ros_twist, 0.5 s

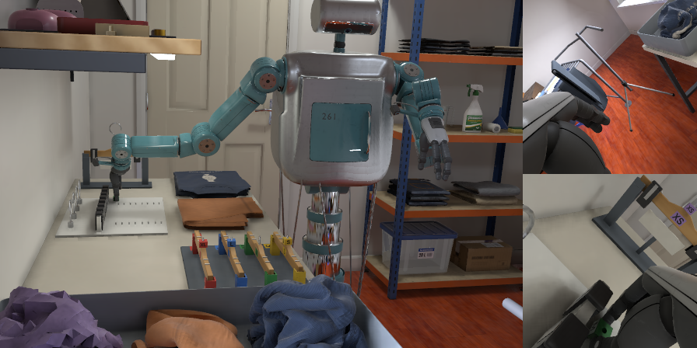R -122 -732 24, 0 0 -100, -99 -12 0, 7, tips 15 31 124, 15 61 126, 7 44 72. L 545 118 266, 0 0 -100, -100 0 0, 96, tips 15 12 123, 21 -106 124, 4 -106 125. Base. Camera 1902 -547 548, -96 16 -21, 15 99 4

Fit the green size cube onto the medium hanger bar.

right_twist: {linear: {x: 0.024, y: -0.005, z: 0.180}, angular: {x: 0.00, y: 0.00, z: 0.00}}
right_gripper: {position: 0.000}
right_thumb: {thumb_x: 0.000, thumb_y: 0.002, thumb_z: 0.000}
right_index: {index_x: 0.000, index_y: -0.002, index_z: 0.000}
right_middle: {middle_x: 0.000, middle_y: 0.001, middle_z: -0.009}
left_twist: {linear: {x: 0.000, y: 0.000, z: 0.000}, angular: {x: 0.00, y: 0.00, z: 0.00}}
left_gripper: {position: 0.096}
left_thumb: {thumb_x: 0.000, thumb_y: 0.000, thumb_z: 0.000}
left_index: {index_x: 0.000, index_y: 0.000, index_z: 0.000}
left_middle: {middle_x: 0.000, middle_y: 0.000, middle_z: 0.000}
cmd_vel: {linear: {x: 0.000, y: 0.000}, angular: {z: 0.000}}
